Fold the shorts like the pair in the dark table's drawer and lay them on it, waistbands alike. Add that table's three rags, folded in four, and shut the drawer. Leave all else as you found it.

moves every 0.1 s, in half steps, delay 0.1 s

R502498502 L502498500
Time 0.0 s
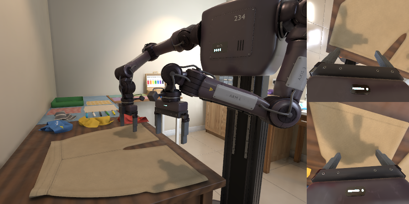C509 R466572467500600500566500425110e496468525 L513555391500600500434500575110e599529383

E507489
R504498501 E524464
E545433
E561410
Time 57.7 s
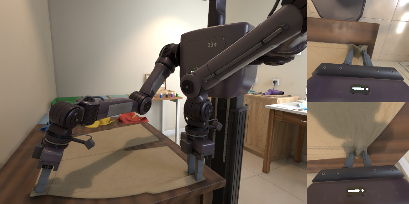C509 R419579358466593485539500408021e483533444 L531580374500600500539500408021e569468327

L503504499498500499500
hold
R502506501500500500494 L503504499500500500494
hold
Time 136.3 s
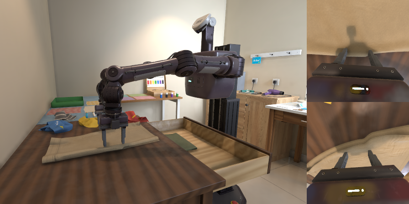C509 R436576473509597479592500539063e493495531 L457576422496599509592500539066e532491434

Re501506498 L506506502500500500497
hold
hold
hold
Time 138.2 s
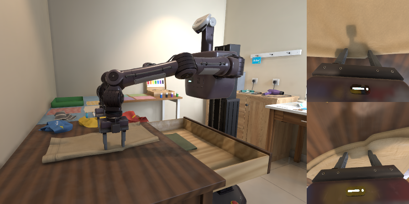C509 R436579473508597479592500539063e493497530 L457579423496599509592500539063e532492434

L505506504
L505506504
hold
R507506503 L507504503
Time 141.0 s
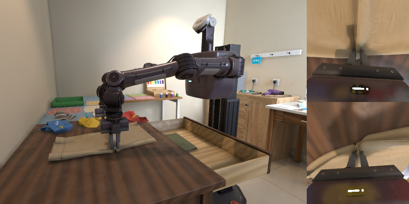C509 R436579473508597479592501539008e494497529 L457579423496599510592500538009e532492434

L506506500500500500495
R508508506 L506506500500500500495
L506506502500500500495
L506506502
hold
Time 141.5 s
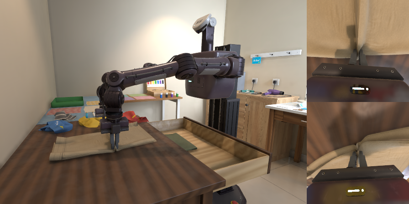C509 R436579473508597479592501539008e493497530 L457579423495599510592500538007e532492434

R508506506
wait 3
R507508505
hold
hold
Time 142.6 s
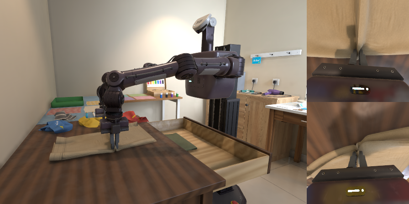C509 R436579473508597479592501539008e493497530 L457579423495599510592500538007e532493434

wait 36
R507502505 L506500500
R507496505e495494507 L508494501
R507486505e492486510 L508484501
R508476508e494486508 L508476501498500499500
R508470506e497486503 L508470501
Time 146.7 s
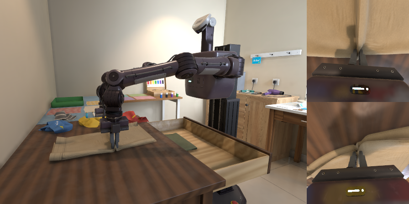C509 R436577472509597479592500539008e492494532 L457577423496599509592500538007e532490433

R508470508500500500500e499486502 L507468503
R508470508e498484504 L508470501
R507472505499500502500 L508472501499498502500
R506472507498500504500 L507470503500500506500
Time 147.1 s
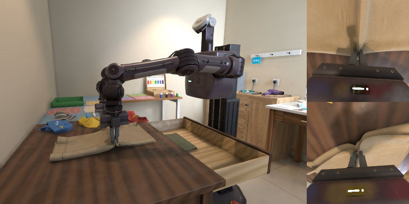C509 R436571473509597479592500539008e490489535 L457571422496599509592500538007e534486431

R506470507498500506500 L507470503500500506500
R506470507497500507500 L506470502499500508500
R506472507497500507500 L506470502499500508500
R505470504497500507500 L506470502499500508500
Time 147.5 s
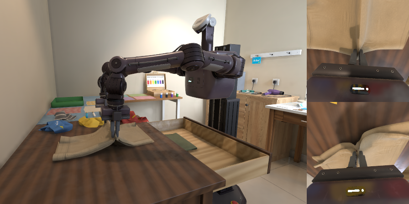C509 R437565473504597477592505539008e486484543 L458564423490599509592506539007e539482423

R505470504497500507500 L506472502499500508500
R505472504497500507500 L506472502500500506500
R505474504496500505500 L503474503500500506500
R505480504497500503500 L503480503498500506500
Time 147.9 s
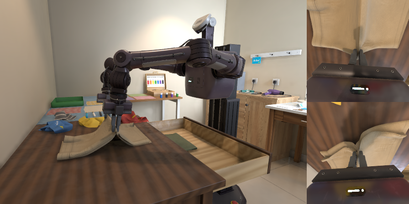C509 R437558473498597475591512539008e484481550 L458558423484598508591512539007e544479419

R503486503498500504500 L504484502498500504500
R503492503 L504490502
R503496503
hold
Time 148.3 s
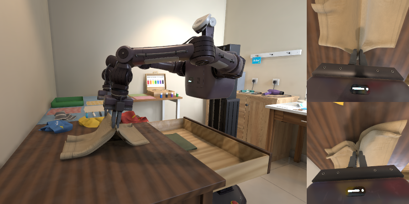C509 R437556473497597474591513539008e484480551 L458556423482598507591514539007e545478417

hold
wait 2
R505498504 L500498500
hold
hold
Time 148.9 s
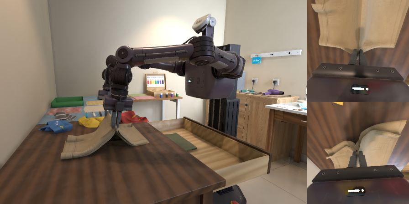C509 R437556473497597474591513539008e484480552 L458556423482598507591513539007e545478418

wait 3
R505492504 L503492503499500502500
R505484504499500502500 L505484504
R505474504498500504500 L506474502498500504500
R507468505498500504500 L507468503500500504500
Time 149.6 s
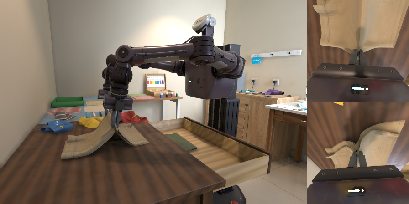C509 R438554474496596474591514539008e484478553 L458554423482598507591514538007e546477417

R507464505498500504500 L507464503500500504500
R507464505498500504500 L507464505500502504500e506478500
R507464505498500504500 L507464505500502504500e510468502
R507462505498500504500 L507462503500500504500
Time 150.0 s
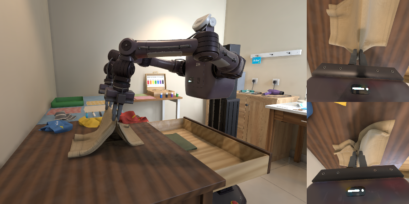C509 R439546474493596473591517538008e484475556 L459546423478597507591518538007e550472415

R507462505498500506500 L507462503500500504500
R507464505 L507462503500500506500
R507462505498500504500 L507462503
R507462503498500504500 L507462503498500504500e505480504
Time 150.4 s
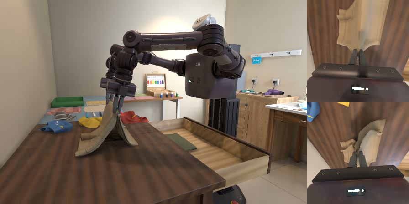C509 R439539474491595472590520538008e484471559 L460539424474596507590521538007e553468413

R507462505498500504500e507476503 L507462505500500504500e508474506
R507462505498500506500e509470504 L507462505500500504500e509478504
R507462505e509476504 L507462503500502506500
R507464505498500504500 L507462503
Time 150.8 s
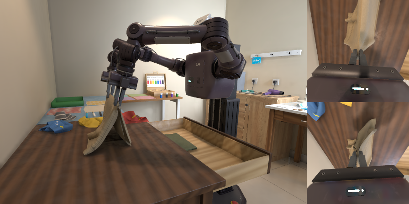C509 R440530475487595470589524538008e486465561 L461530424471596507590524538007e557463413

R505464504498500504500 L506462502498500504500
R505462504498500504500e510478502 L505462504500500506500e507482505
R507462505498500504500e512472503 L507462505e512474507
R508460506498500506500e510476502 L509462504500500504500
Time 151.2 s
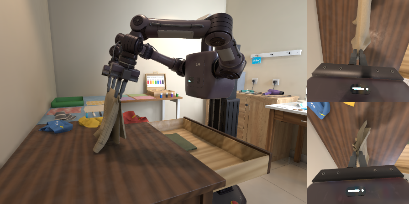C509 R441522475485594469589527538008e488460563 L462522425468594507589527537007e560459413

R507464505e508484501 L507464505500500504500
R505470504498500504500e507488499 L506468502500500504500
R504476502 L504474502498500504500
R505480504499500502500 L506480502
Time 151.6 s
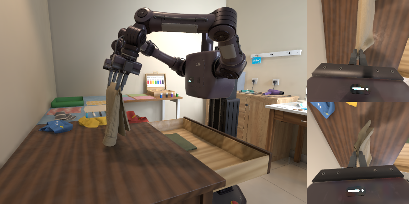C509 R442516476482593468588530537008e490456564 L463515425465593507588530537007e562456413

L503488503499500502500
R503496503
hold
hold
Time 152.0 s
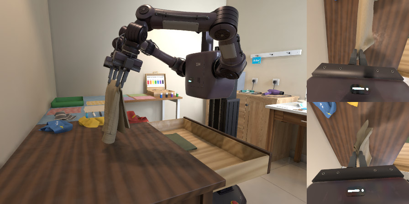C509 R443514476482593468588530537008e490456564 L463514425464593507588531537007e562456413

hold
hold
hold
hold
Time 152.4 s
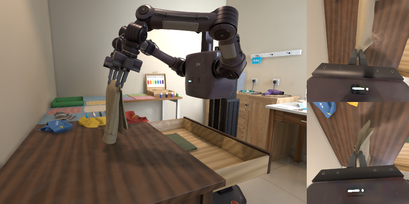C509 R443514476482593468588530537008e490456564 L463514425464593507588531537007e562456413

hold
hold
hold
hold
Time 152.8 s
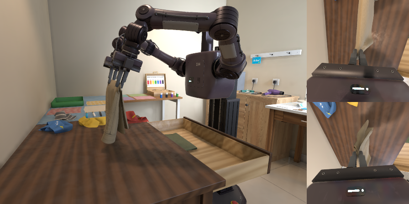C509 R443514476482593468588530537008e490456564 L463514425464593507588531537007e562456413

hold
hold
hold
hold
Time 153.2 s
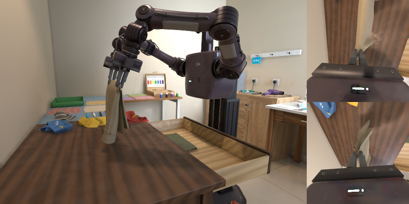C509 R443514476482593468588530537008e490456564 L463514425464593507588531537007e562456413

hold
hold
hold
hold
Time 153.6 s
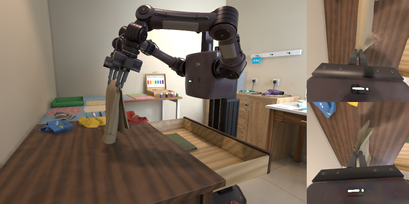C509 R443514476482593468588530537008e490456564 L463514425464593507588531537007e562456413

hold
hold
hold
hold
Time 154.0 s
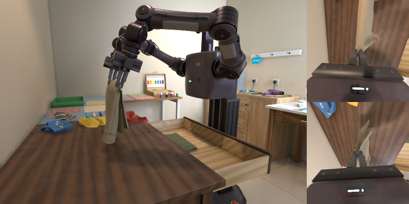C509 R443514476482593468588530537008e490456564 L463514425464593507588531537007e562456413

hold
hold
hold
hold
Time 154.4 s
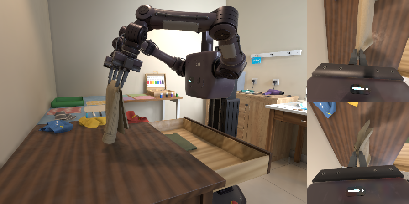C509 R443514476482593468588530537008e490456564 L463514425464593507588531537007e562456413

hold
hold
hold
hold
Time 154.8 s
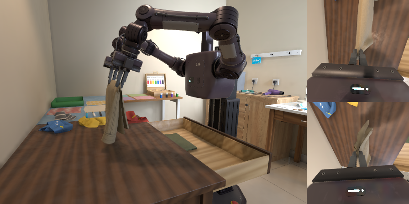C509 R443514476482593468588530537008e490456564 L463514425464593507588531537007e562456413

hold
hold
hold
hold
